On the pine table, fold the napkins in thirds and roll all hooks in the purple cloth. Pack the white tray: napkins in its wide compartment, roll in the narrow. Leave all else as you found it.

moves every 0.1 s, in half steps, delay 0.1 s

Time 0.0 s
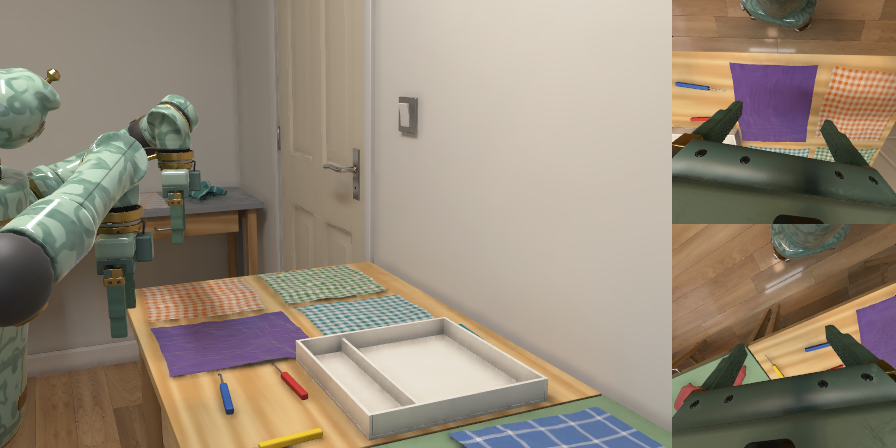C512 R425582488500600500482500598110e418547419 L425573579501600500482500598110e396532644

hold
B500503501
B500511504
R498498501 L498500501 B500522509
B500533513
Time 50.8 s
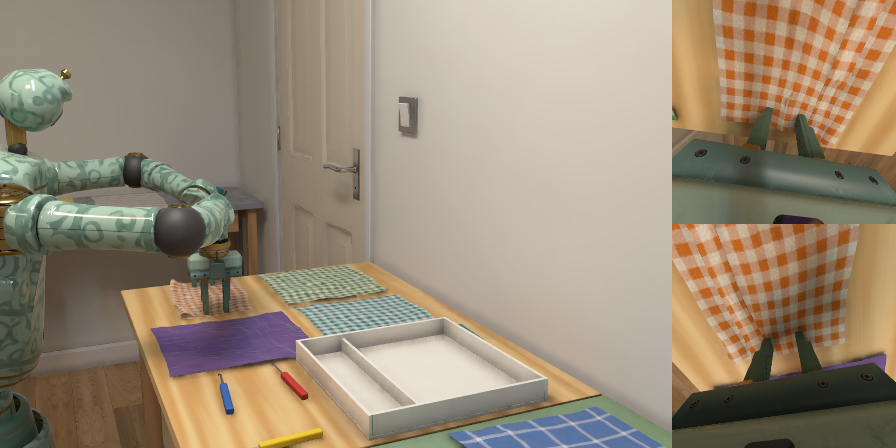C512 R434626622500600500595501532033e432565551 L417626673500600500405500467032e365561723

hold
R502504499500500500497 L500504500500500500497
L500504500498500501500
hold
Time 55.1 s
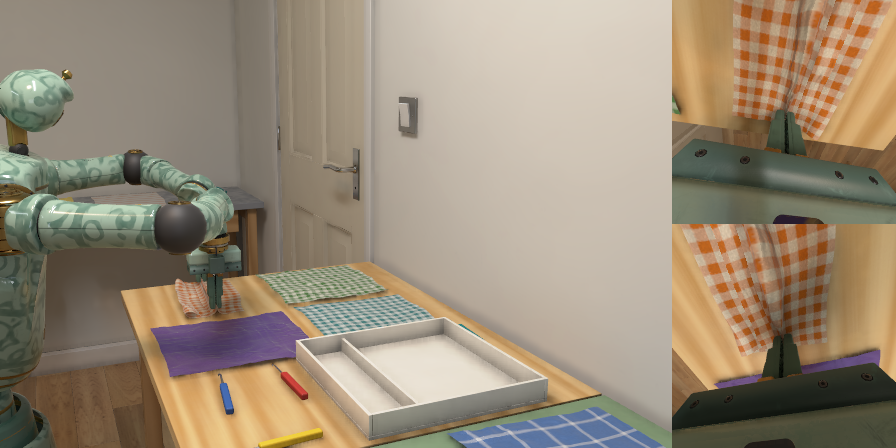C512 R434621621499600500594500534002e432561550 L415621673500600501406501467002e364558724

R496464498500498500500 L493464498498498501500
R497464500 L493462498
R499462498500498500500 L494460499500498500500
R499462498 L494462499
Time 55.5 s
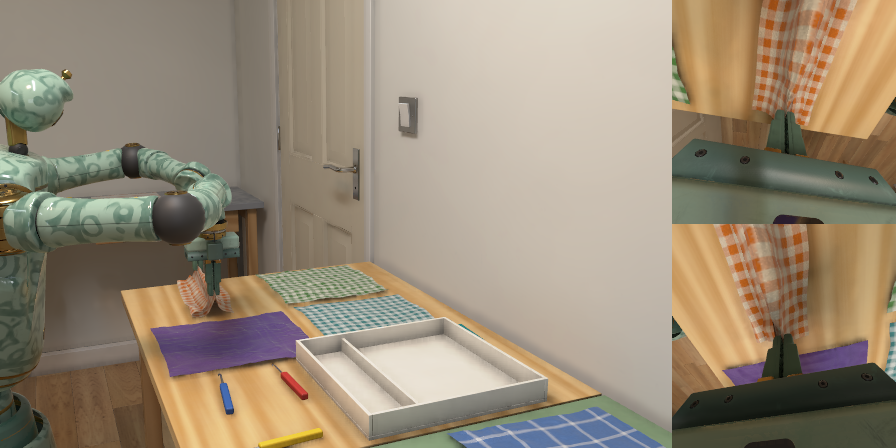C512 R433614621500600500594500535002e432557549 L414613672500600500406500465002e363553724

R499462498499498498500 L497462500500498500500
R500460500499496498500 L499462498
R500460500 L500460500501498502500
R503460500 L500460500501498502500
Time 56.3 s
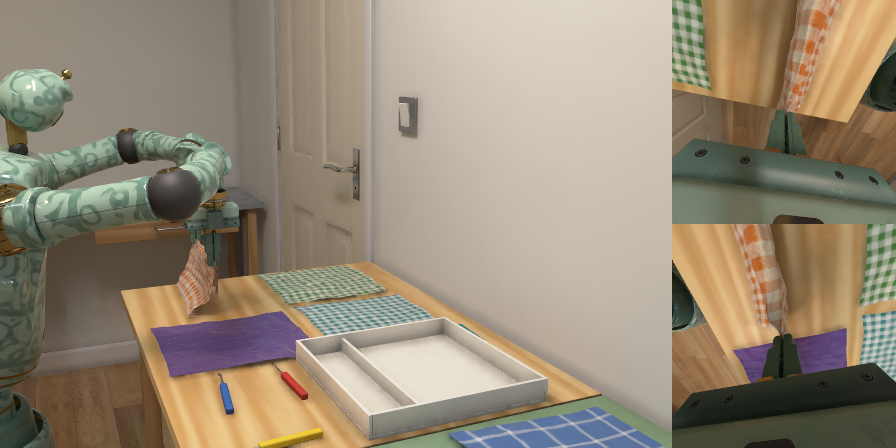C512 R434596622500600500593500538002e430546550 L414596672500600500407500463002e362543723

R507456502500498500500 L501456502500498500500
R508456504 L501456502500496500500
R507458502 L503458500
R504472502 L503474500
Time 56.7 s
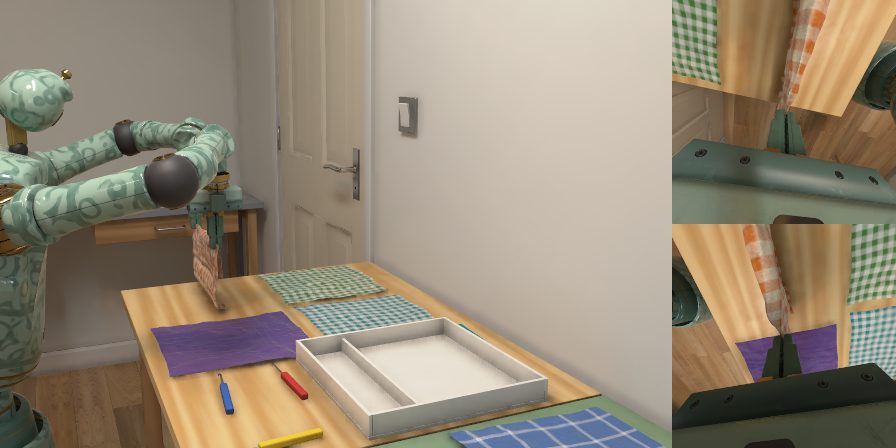C512 R436587622500600501592500539002e429541551 L414587673500600500408500461002e362538721

hold
hold
hold
R499500498
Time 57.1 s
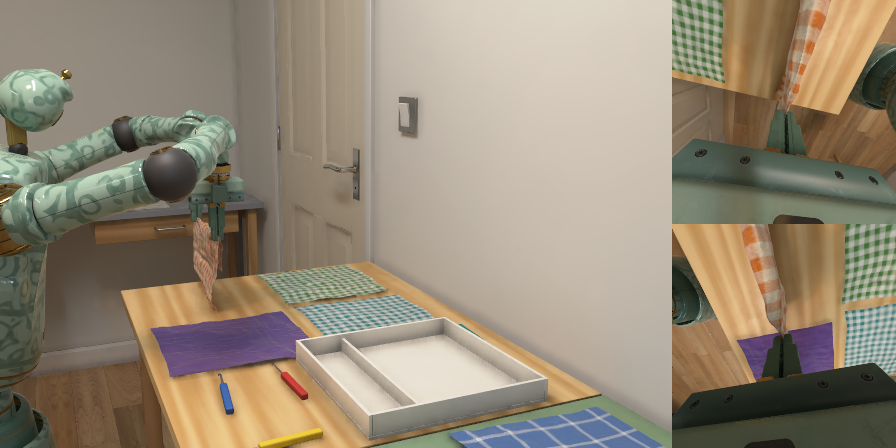C512 R436585622500600500592500539002e429540551 L414585673500600500408500461002e362537721

hold
hold
hold
hold
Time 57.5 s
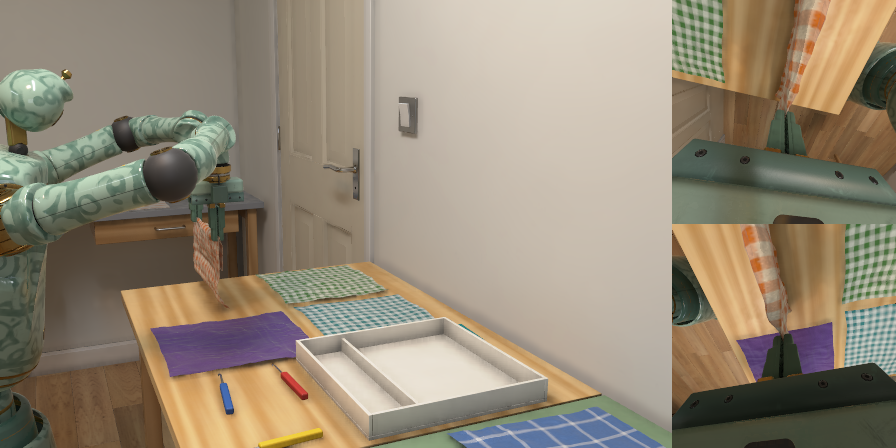C512 R436585622500600500592500539002e429540551 L414585673500600500408500461002e362537721

hold
hold
hold
hold
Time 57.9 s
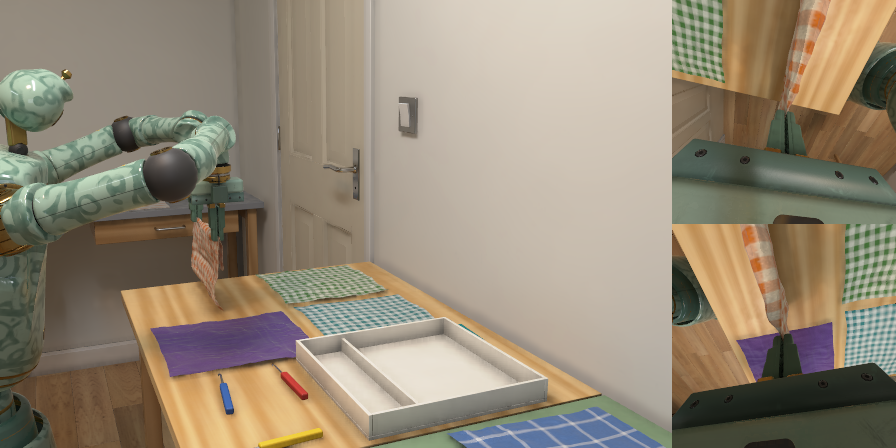C512 R436585622500600500592500539002e429540551 L414585673500600500408500461002e362537721

hold
hold
hold
hold
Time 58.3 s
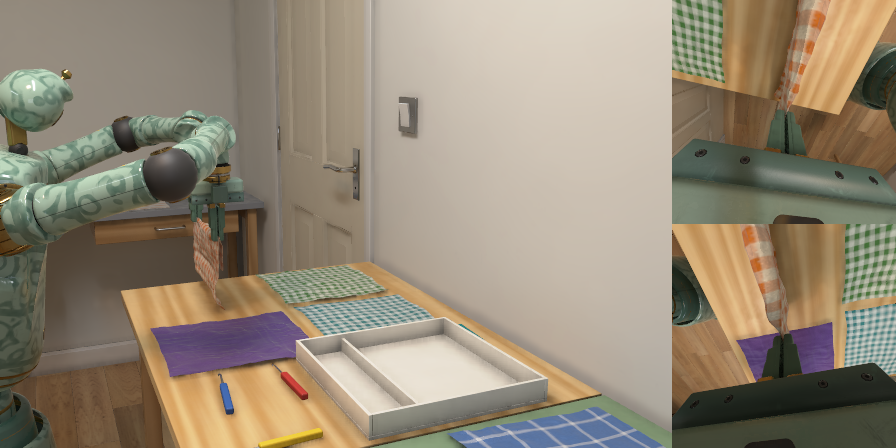C512 R436585622500600500592500539002e429540551 L414585673500600500408500461002e362537721

hold
hold
hold
R492502496 L490502497
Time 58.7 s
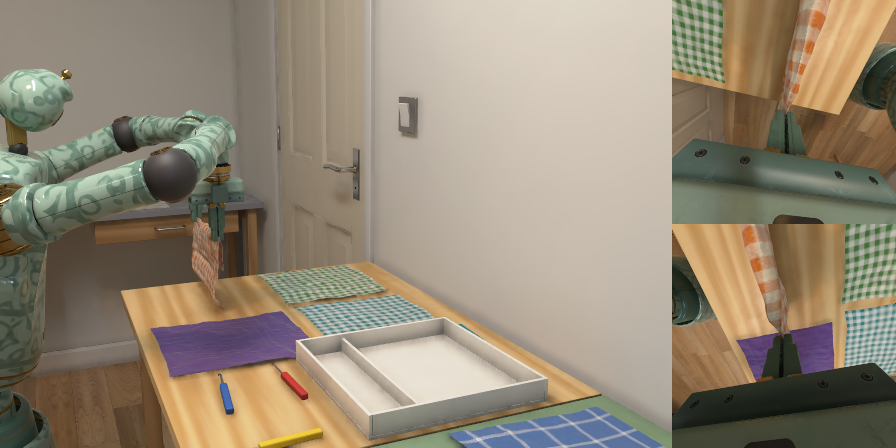C512 R436585622500600500592500539002e429540551 L414585673500600500408500461002e362537721

R484508492 L484506495
R481510492 L481510492
R481510492 L481512492
R481512492 L481512492
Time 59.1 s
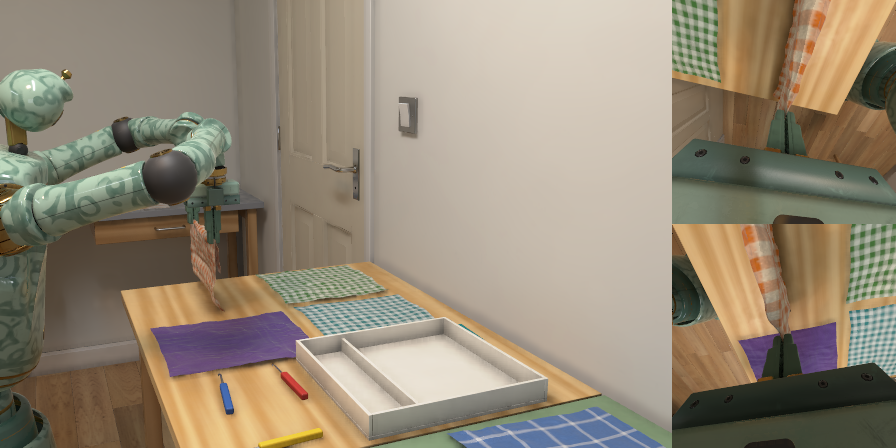C512 R433587621500600501592500539002e429541550 L412587672500600500408500461002e361538723

R480512490 L478512492
R480514490 L478514492
R480514490 L478514492
R480516490 L478514492
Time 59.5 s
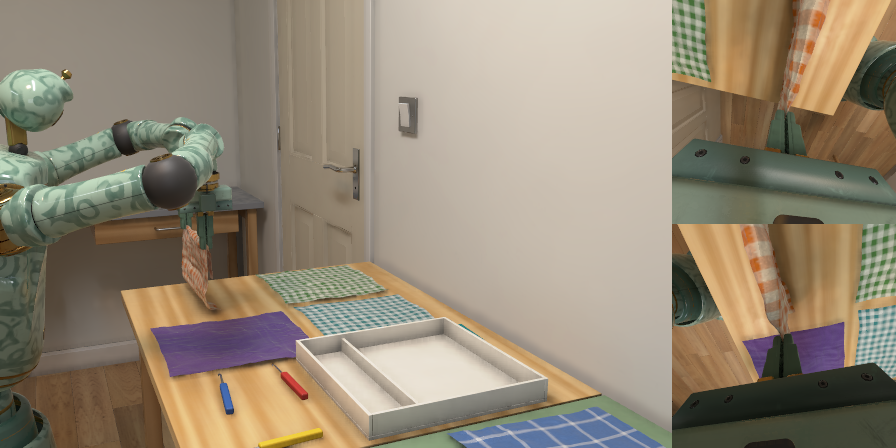C512 R429590619500600500592500539002e429543548 L407590670500600500408500461002e360540724

R477516490 L478516492
R477516490 L478518492
R480516490 L478518492
R480518490 L478518492
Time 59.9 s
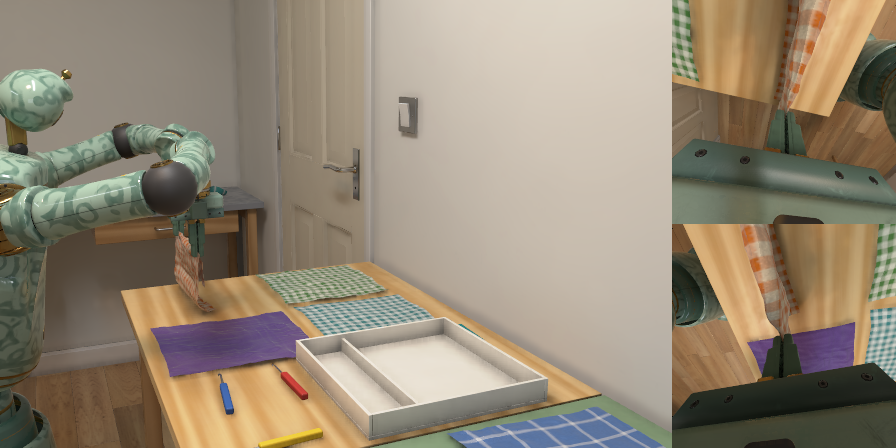C512 R425594618500600500592500539002e430546546 L403594668500600500408500461002e359543725

R477518490 L478518492
R477518490 L477518490
R477520490 L477520490
R477522490 L475522491
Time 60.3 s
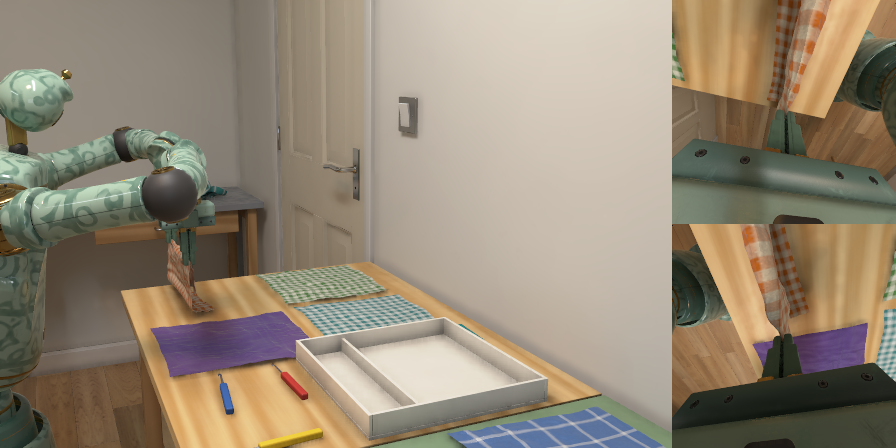C512 R420598616500600500592500539002e430549544 L399598666500600500408500461002e359545726

R477522490 L475522491
R477522490500498500500 L477522490
R476522488 L476522488
R476524488 L474524490
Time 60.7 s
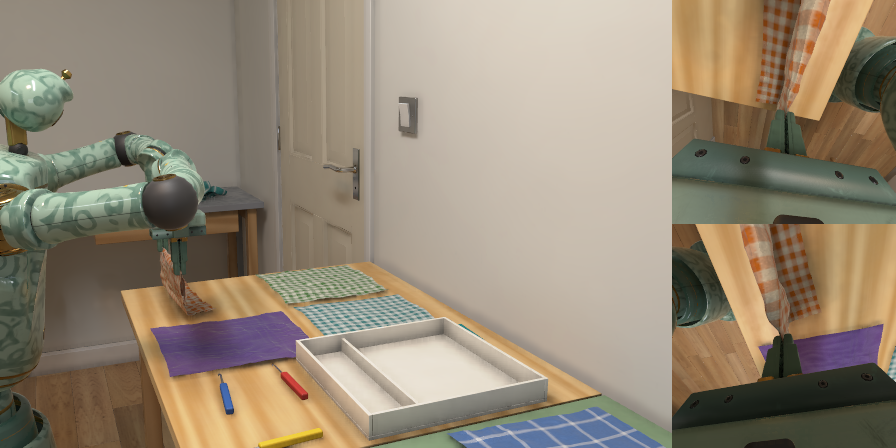C512 R416603614500600500592500540002e430552543 L394603664500600500408500461002e359549727

R477522490 L475522491
R484514492 L485514494
hold
hold
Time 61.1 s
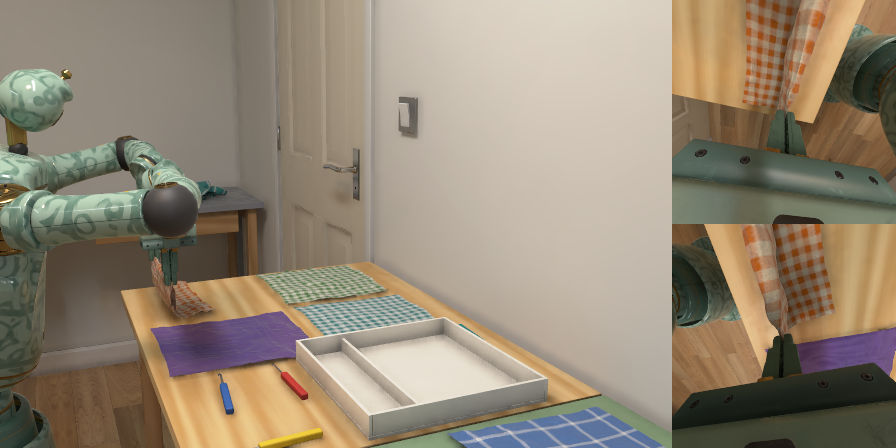C512 R412607612500600500592500540002e430554542 L390607662500600500408500461002e360551728

L498500501
hold
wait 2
R500504500498500507500 L500502500498500507500
R501508502494500512500 L500506500494500515500
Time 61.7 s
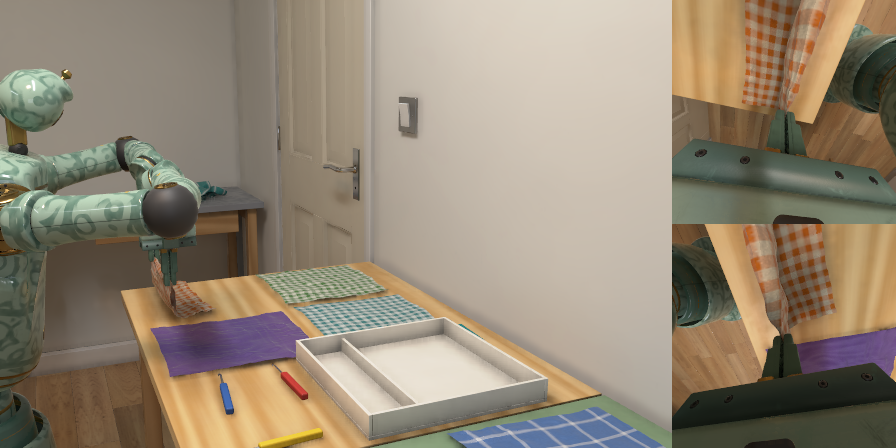C512 R412607612499600500592500540002e430554542 L390607663500600500408500461002e360551728

R504510502492500516500 L501510502493500518500
R504510502492500519500 L504510502492500519500
R507510502492500519500 L507510502492500519500
R510510503492500519500 L508510504492500519500
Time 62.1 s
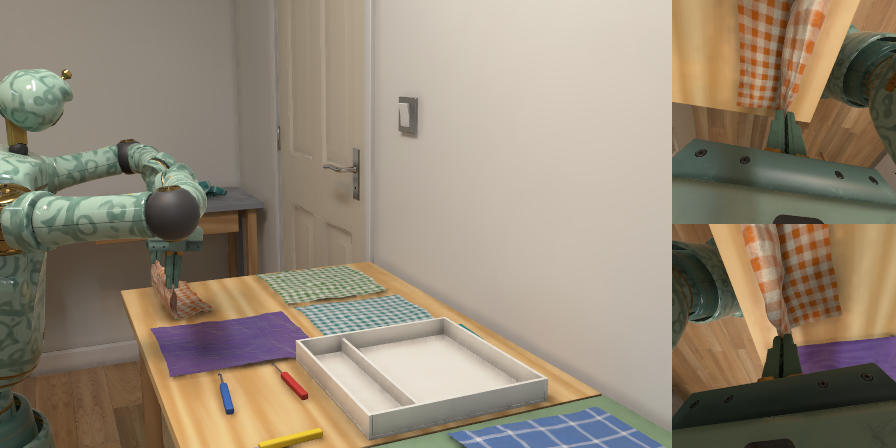C512 R413609612487599495591514539002e431556545 L391609663486599494409485461002e361554727

R514510505490500520500 L509510505492500522500
R515510506489500521500 L512508506492500522500
R519510508490500523500 L515510506492500522500
R519510508492500522500 L516510508492500522500
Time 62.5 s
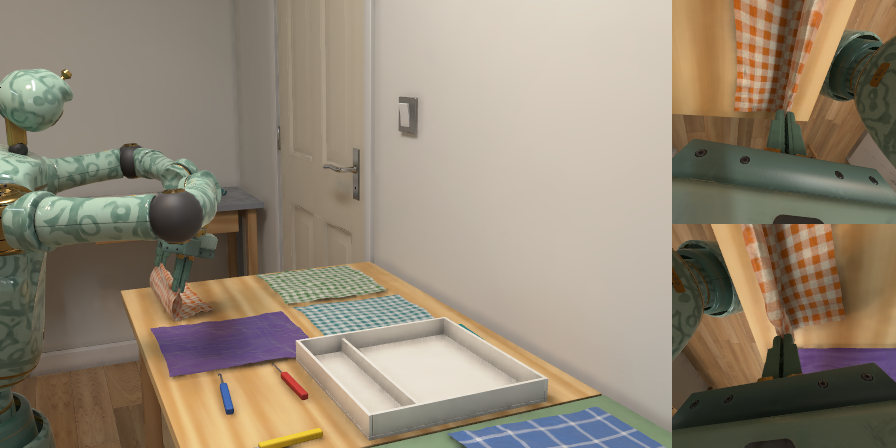C512 R416612614471595488587531538002e432558549 L394611664471595488413469463002e363556725

R519510508490500520500 L516510508492500522500
R518510507490500520500 L515510506490500520500
R515512506490500520500 L512512506490500520500
R515514506492500519500 L512514506492500519500
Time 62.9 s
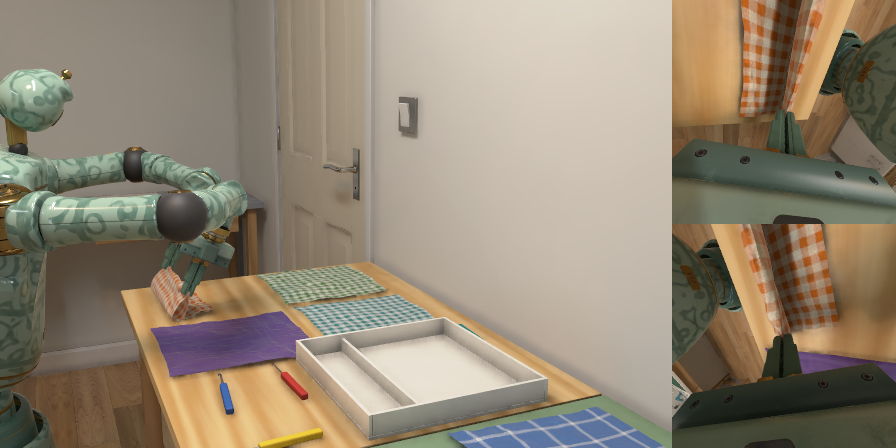C512 R420614616456588482581547535002e432559556 L397614665456588481419452466002e367559721

R515514506492500519500 L512514506493500518500
R515516506491500517500 L512516506493500518500
R513516507492500516500 L511516504492500519500
R515518506492500516500 L511516504493500518500
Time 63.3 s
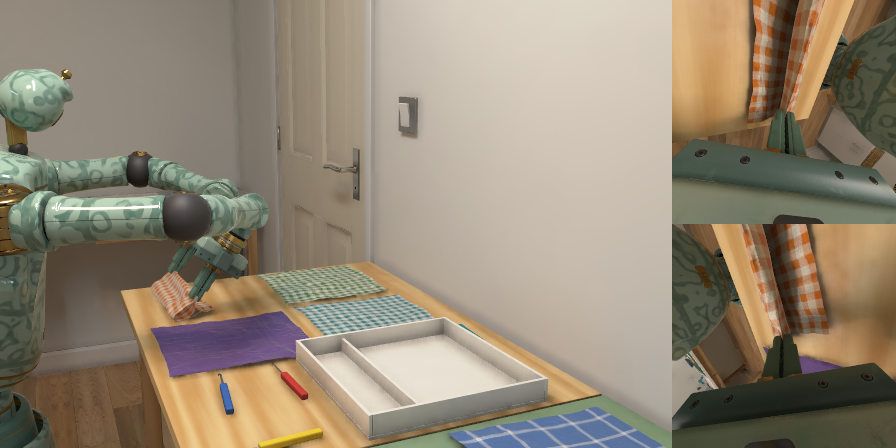C512 R424617617444580477573560531002e432561564 L400617667444580476427439469002e371561716

R514518505492500516500 L511518504493500518500
R512516506492500516500 L511518504495500516500
R506510505 L507510502497500510500
hold
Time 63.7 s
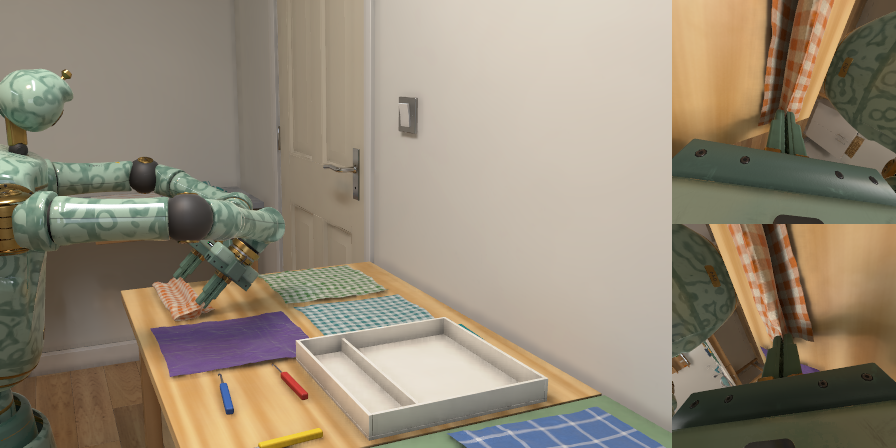C512 R427621619435571473566570528002e431563572 L403621668435571473435429472002e375564710

R499498498500498500500 L497498500
R499498498
R499500498500500500500
hold
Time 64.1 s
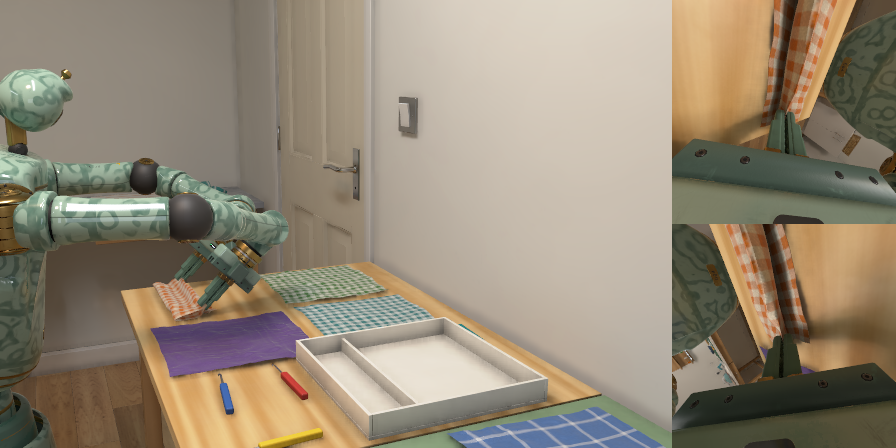C512 R427621619435571472565570528002e431563572 L403621668435571473435429472002e375564710

hold
R498498501
hold
R499498498500500500510 L499498498500500500507
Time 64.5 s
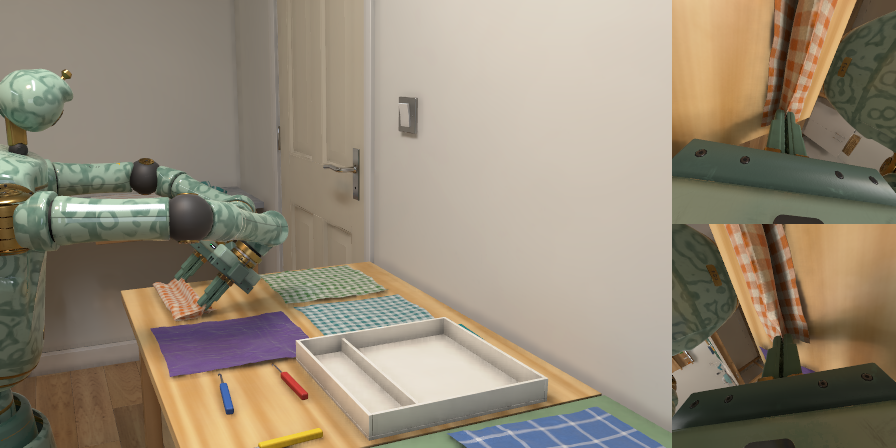C512 R427621619435571473565570528002e431563572 L403621668435571473435429472002e375564710

R499498498500500500507
L500498500
hold
R500498500500500500508 L498498501500500500508
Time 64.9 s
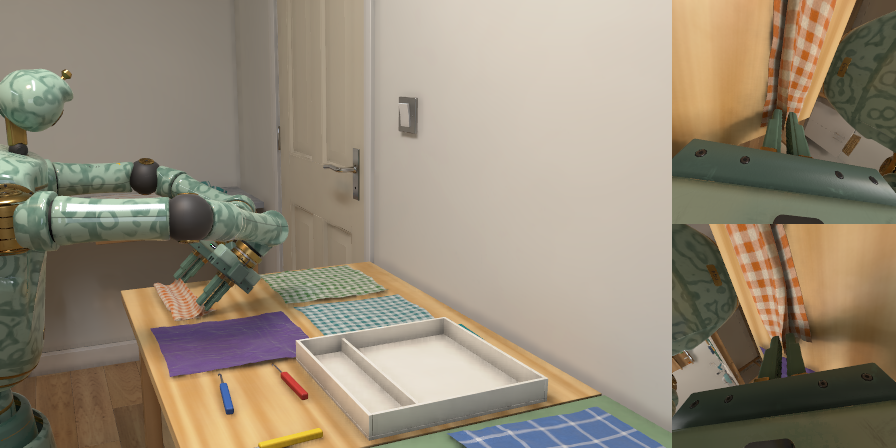C512 R427621619435571473565570528008e431563572 L403621668435571473435429472008e375564710

hold
R500496500500500500506 L500496500500500500506
R500496500 L502496499
R504494502500500500505 L503494500500500500505
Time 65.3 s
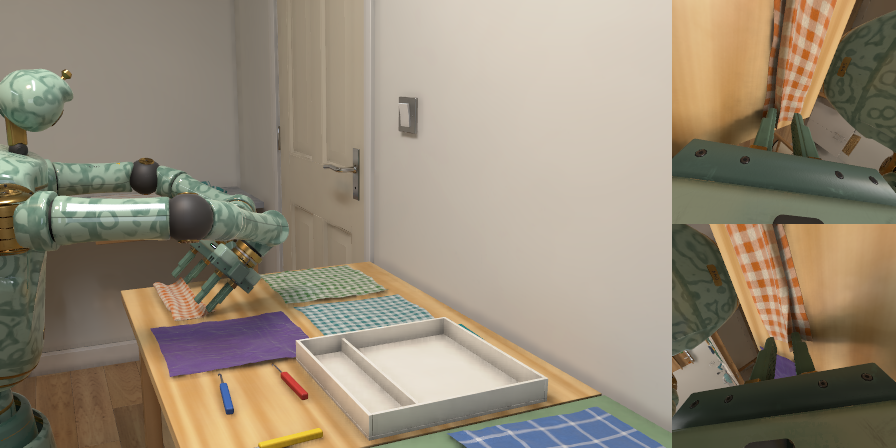C512 R427621619435571473565570528022e431563572 L403620668435571473435429472022e375563710

R507492502 L507492502
R512488506500500500504 L512488506500500500504
R518484507 L516486508
R520482510500500500503 L520482510500500500504
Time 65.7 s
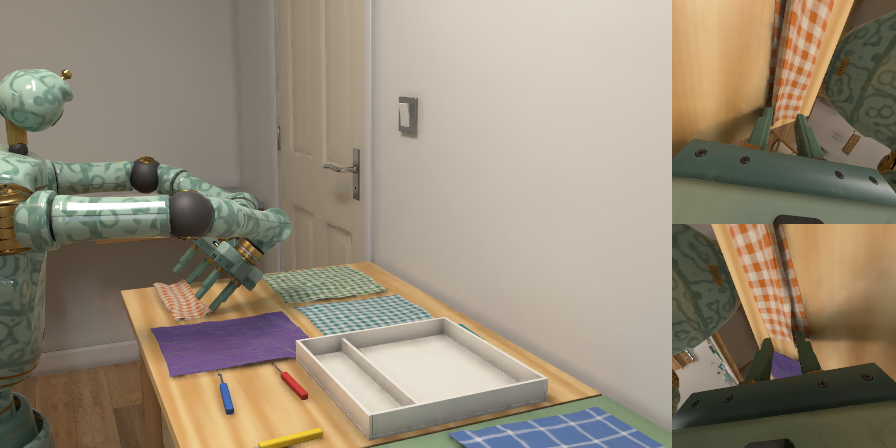C512 R429619620435571473565571528031e431561575 L405619669434570473435429472031e376562708

R523480510 L523480510
R522480508 L522478508
R519480508 L519480508
R515480506 L515480506500500497500
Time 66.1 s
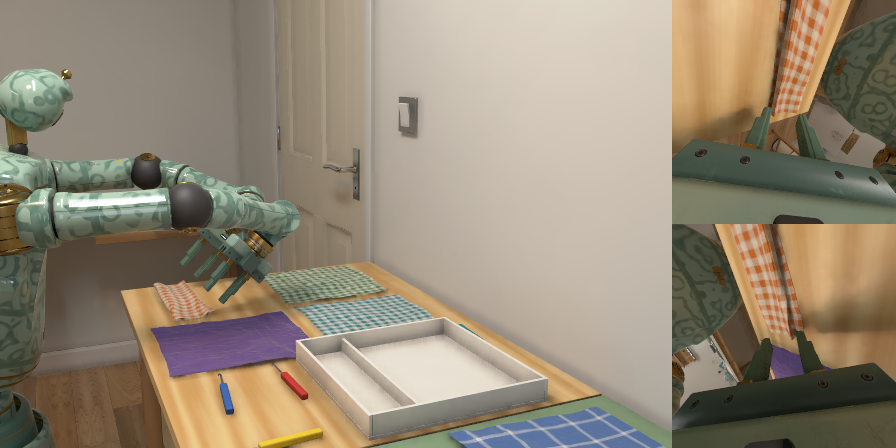C512 R434615622435571473565571528034e429558580 L410615671434570472436429472035e378559704

R512480506502500496500 L514480505502500496500
R511480504503500490500 L511482504504500492500
R510482503505500486500 L510482503506500488500
R509482505507500482500 L509480505507500482500
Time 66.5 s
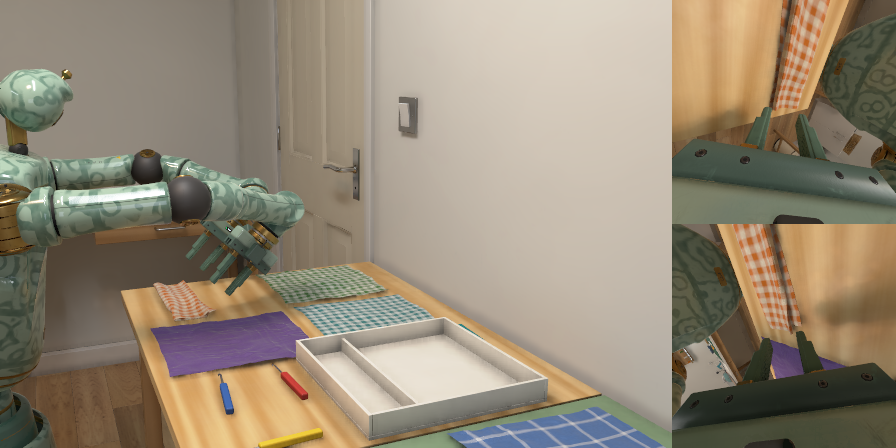C512 R437611623438574474568567529034e429555580 L413611672438574474432432471035e378556704

R509480505510500480500 L508480504508500478500
R508480504512500476500 L508480504509500475500
R507480502512500473500 L507480502512500473500
R507478502512500470500 L505480504514500472500
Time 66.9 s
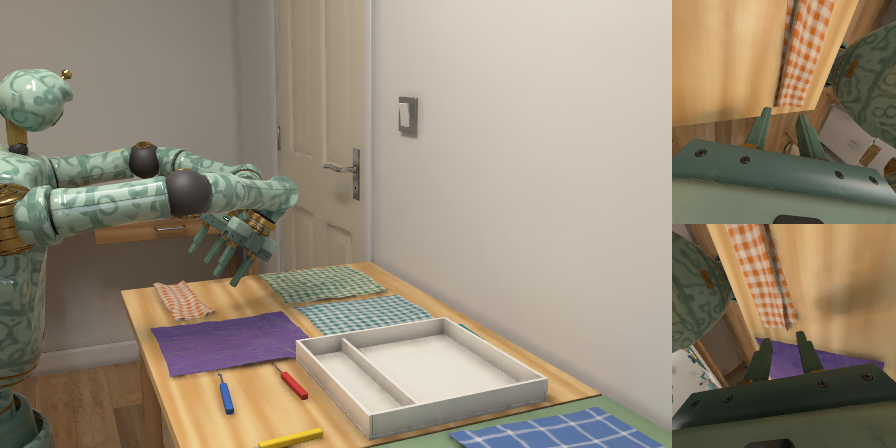C512 R439607624451584479578554534034e430551572 L415607673450584479423446467035e374551710

R504478502514500469500 L504478502514500469500
R501482502513500475500 L503482500510500474500
R500490500507500487500 L502490499505500486500
L500498500
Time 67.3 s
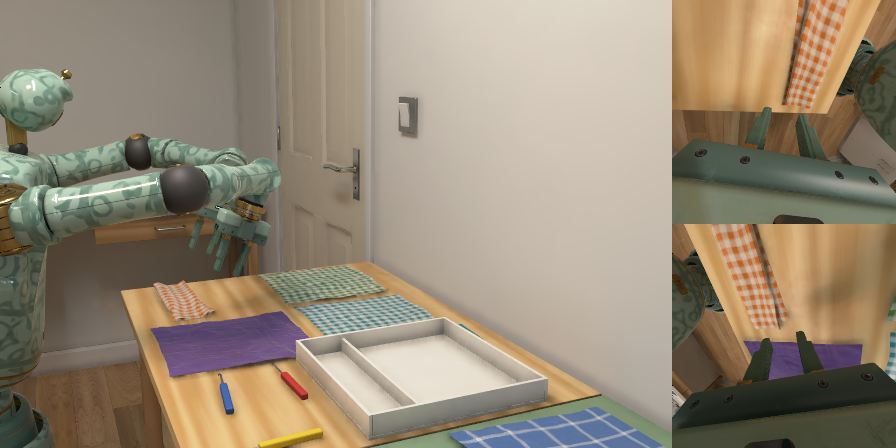C512 R440603624468594487586534537034e431548564 L416603673468594487414465463035e370548715

R500500500
hold
hold
hold
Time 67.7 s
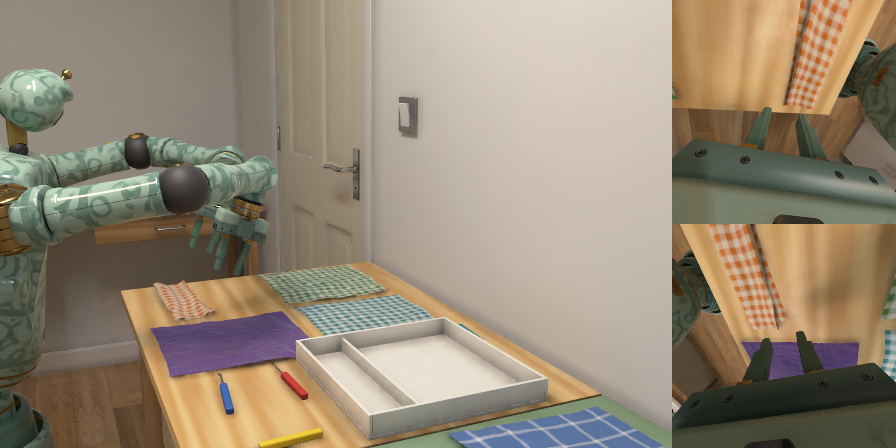C512 R440603624469594487586534537034e431548564 L416603673468594487414466463035e370548715

L497498500
hold
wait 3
B501500500
B504500500
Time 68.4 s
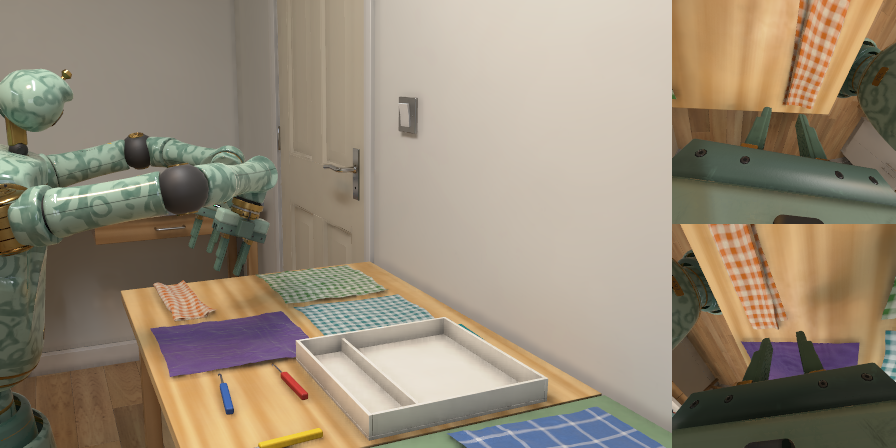C512 R440603624469594487586534537034e431548564 L416603673468594487414465463035e370548715

B507499501
B510499501
B512499501
B513499501
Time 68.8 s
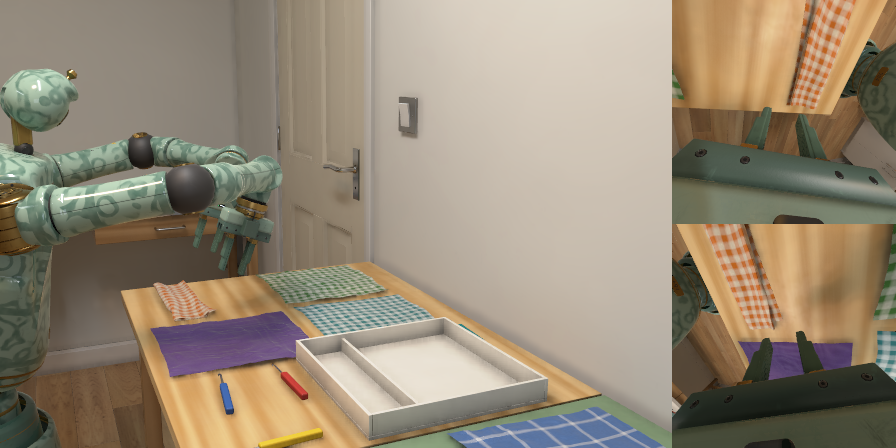C512 R444603626469594487586534538034e435548566 L419603675468594487414465463035e374548716

L500498500 B515498501
B516498501
B517498501
B517499502
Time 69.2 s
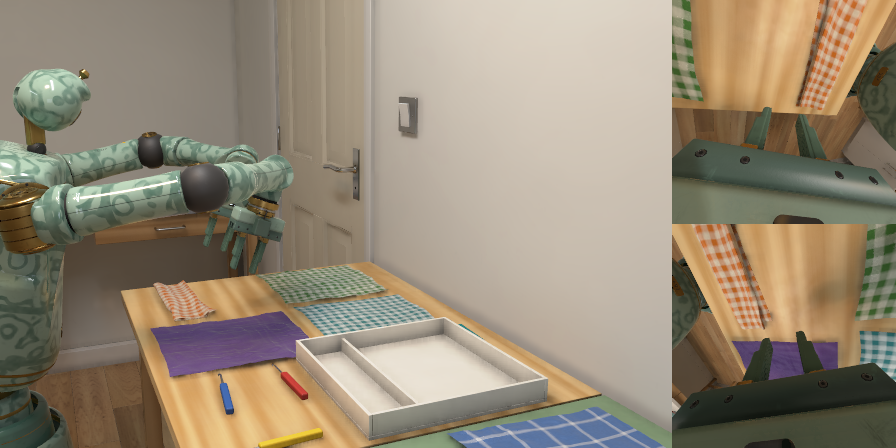C512 R450603628469594487586534538034e441548568 L426603677468594487414465463035e380548718

B517499502
B516498501
B515498501
B513499501
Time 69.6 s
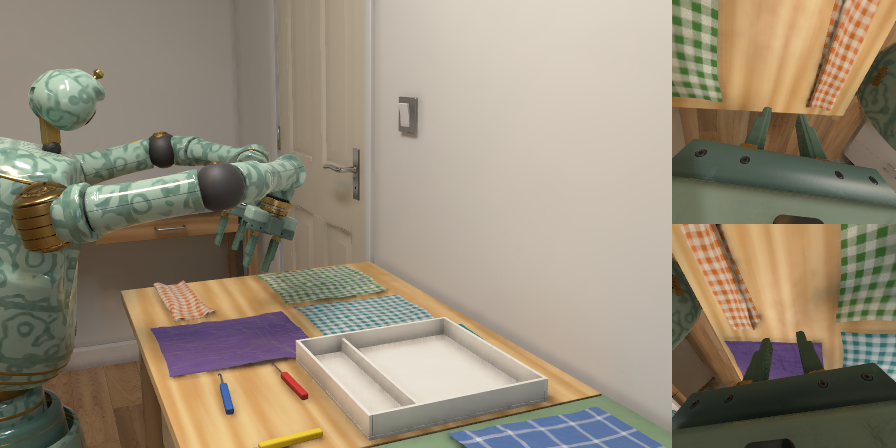C512 R457603630469594487586534538034e448548571 L432603679468594486414465462035e386548721

B511499501
B508499501
B506499500
hold
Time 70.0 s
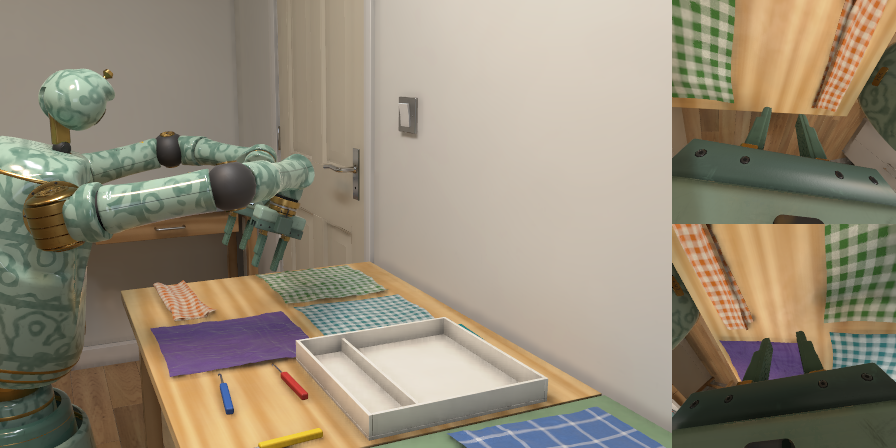C512 R460603632469594487586534538034e452548572 L435603681468594486414465462035e389548722

hold
hold
hold
hold
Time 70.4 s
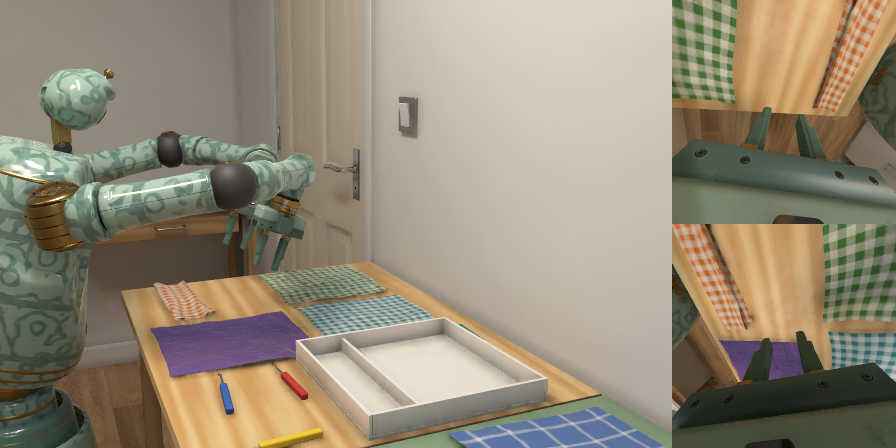C512 R460603632469594487586534538034e452548572 L436603681468594486414465462035e390548722

R528506514504500492503 L531506514504500492500
R555514528507500482500 L562514531507500482503
R564518534508502481500 L574520536508502478500
R563518532508502481500 L571520536510502480500
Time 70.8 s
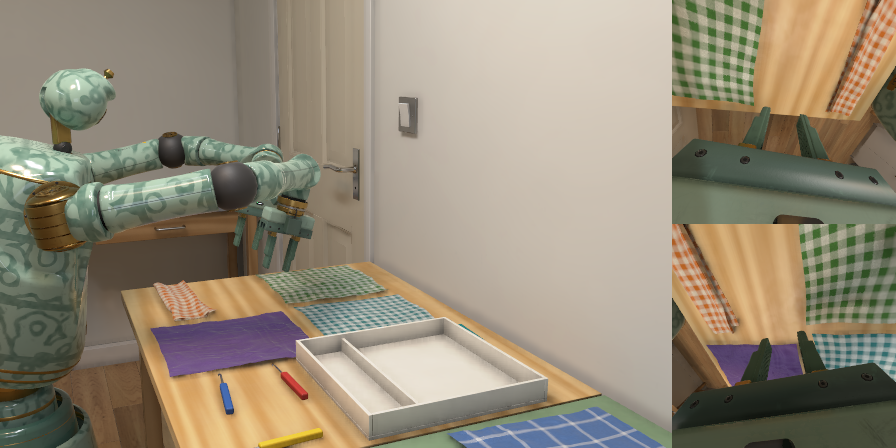C512 R469606637477597490589525539037e452549577 L446606686477597490411475461038e392548719

R558518529508500481500 L566520530508500481500
R554520527508500481500 L562520528508500481500
R548522526508500484500 L555522526507502482500
R543520523506500485500 L548522523506502485500
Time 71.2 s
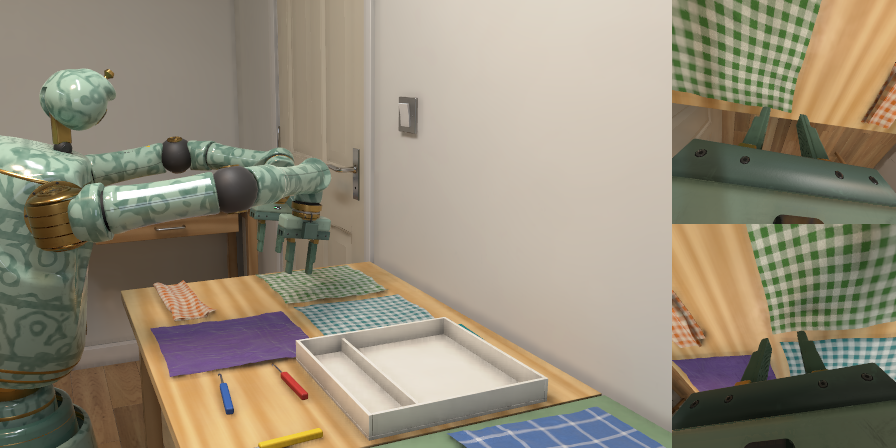C512 R481610642489599495591512540037e451552583 L459610692489599495409488461038e396551714

R536522517505500486500 L542522521506500488500
R529522515504502489500 L535522516506500488500
R523522513504502492500 L527522512504500489500
R516522508504500495500 L520522510502500493500
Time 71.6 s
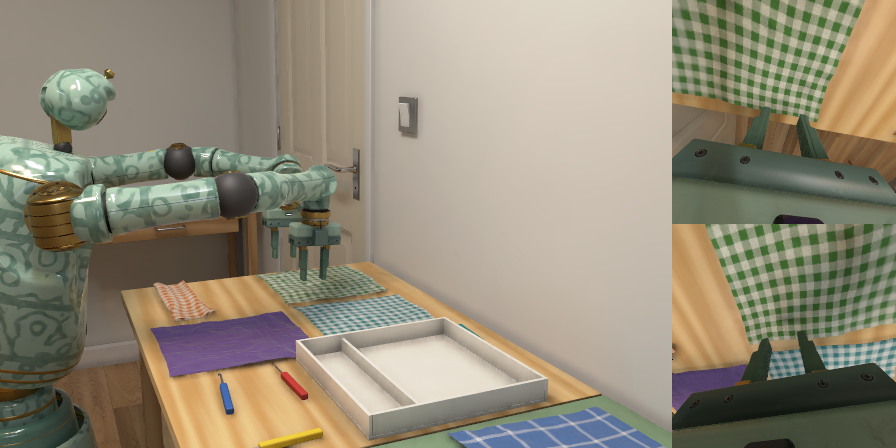C512 R488615646497600498592504539037e450556586 L467615695497600499408497461038e398555710

R511522504504500495500 L512524506502500496500
R508524504502500496500 L507524502
R504526502 L506524501500500497500
R502526503500500497500 L504526502500500497500
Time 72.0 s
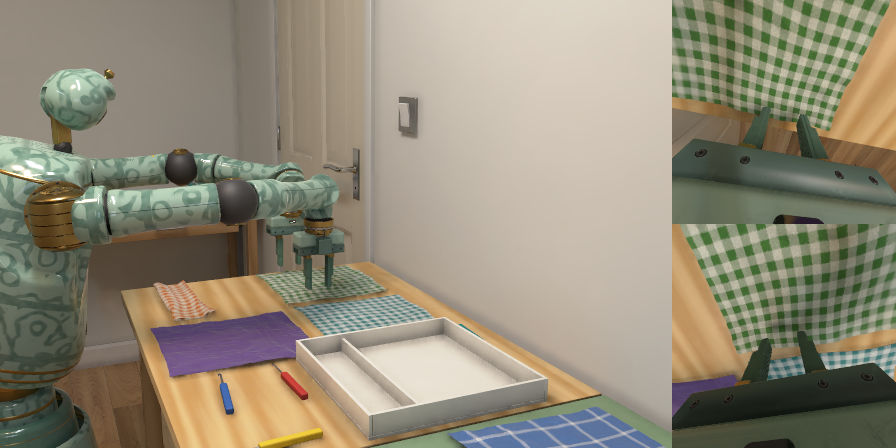C512 R490621646499600499592501539037e450559587 L469620696499600499408499461038e399559709

R503526500 L504528502
R500524500 L501526502502500499500
R500516500 L500516500
hold
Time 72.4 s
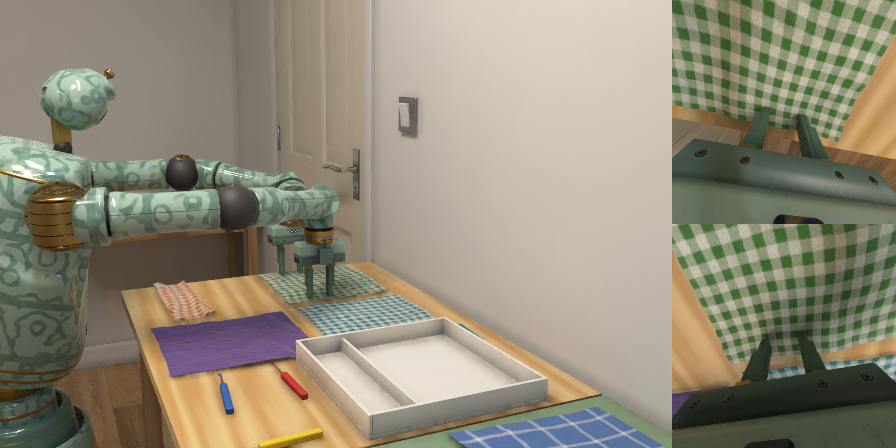C512 R491625647500600500592500539037e450562588 L470626697500600500408500461038e399562708

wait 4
R499504498 L500502500
L500504500
R499504498500500500497 L499504498500500500497
hold
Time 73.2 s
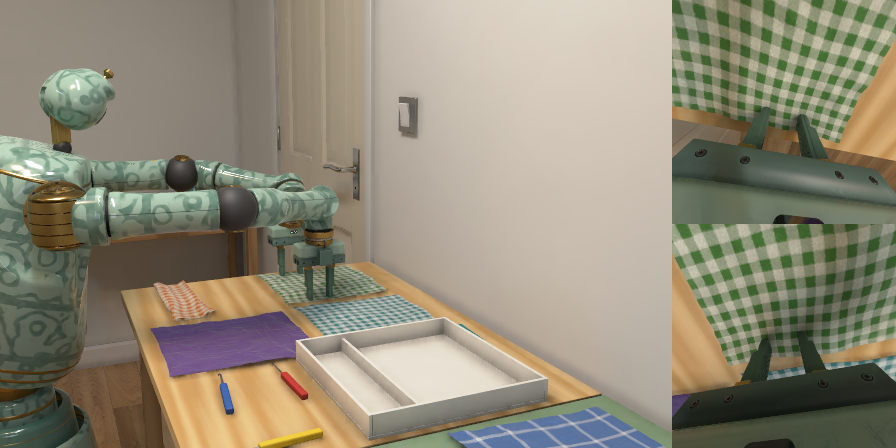C512 R491626647500600500592500539037e450562588 L470626697500600500408500461038e399562708

R500506500501500502497 L497506500500500500497
hold
R499504498500500500497 L500506500498500501497
hold
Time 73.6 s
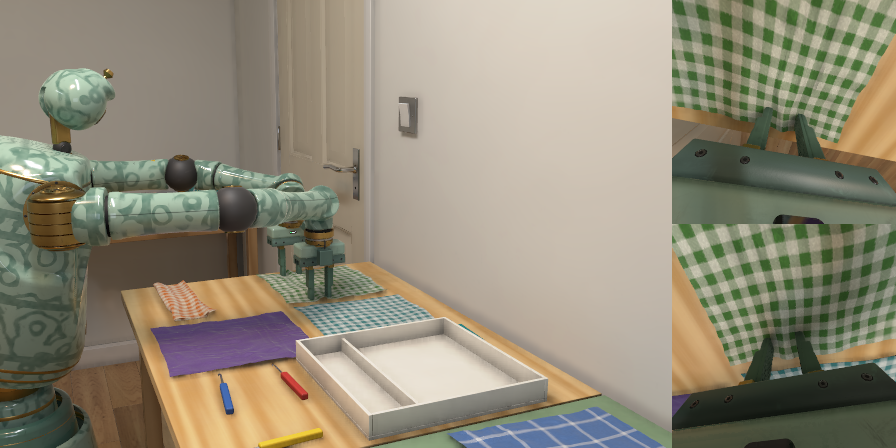C512 R491626647500600500592500539029e450562588 L470626697501600500408501461029e399562708

R500506500498500501497 L500504500500500500497
hold
R500506500500500500497 L498506501498500501497
hold
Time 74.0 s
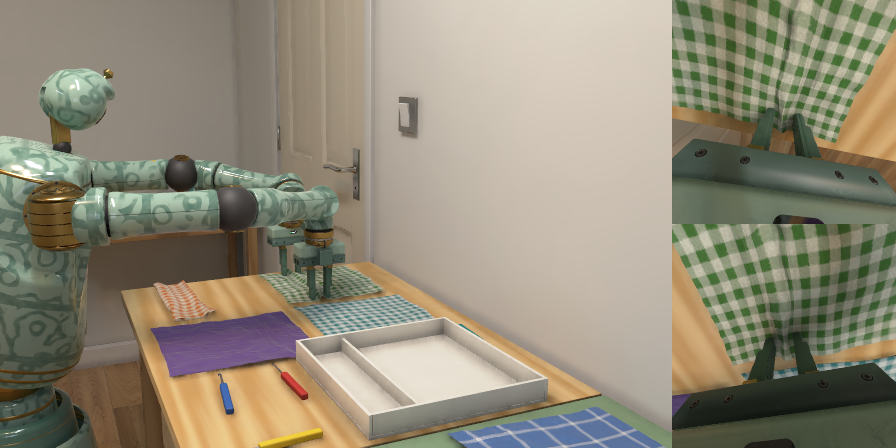C512 R491626647500600500592500539023e450562588 L470626697501600500408501461023e399562708

R499504498 L497506500500500500497
hold
hold
R499506498 L500506500
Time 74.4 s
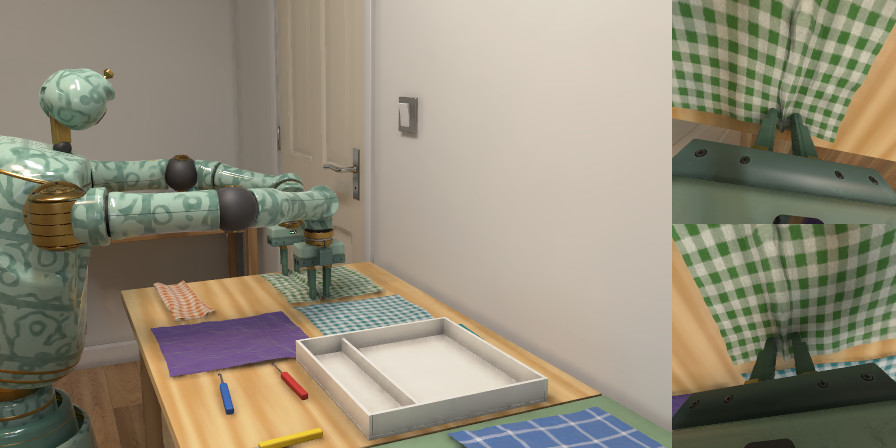C512 R491626647500600500592500539023e450562588 L470626697501600500408501461020e399562709

hold
hold
R500506500500500500497 L500504500500500500497
hold
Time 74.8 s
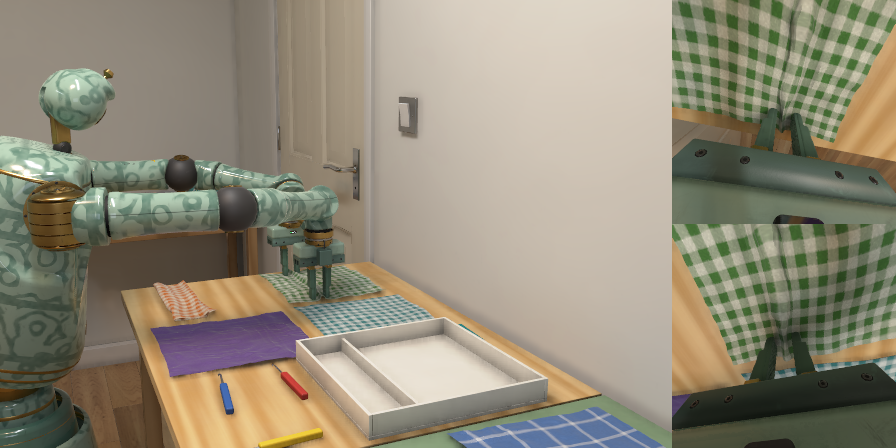C512 R491626647501600500592500539023e450562588 L470626697501600500408501461020e399562709

R500504500500500500497 L498506501498500501497
hold
R500506500500500500497 L500506500501500502497
hold
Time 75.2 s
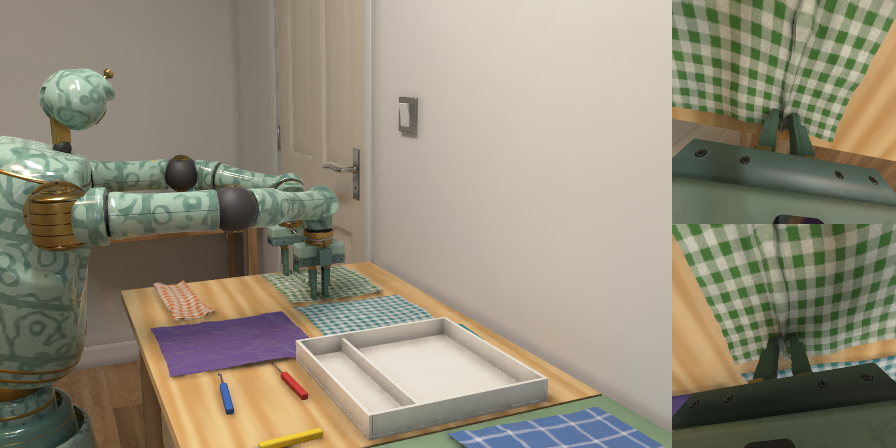C512 R490626647501600500592499539014e450562588 L470626697500600500408500461013e399562708

R499506498501500502497 L498506501500500500497
hold
R500506500498500501497 L497506500498500501497
hold
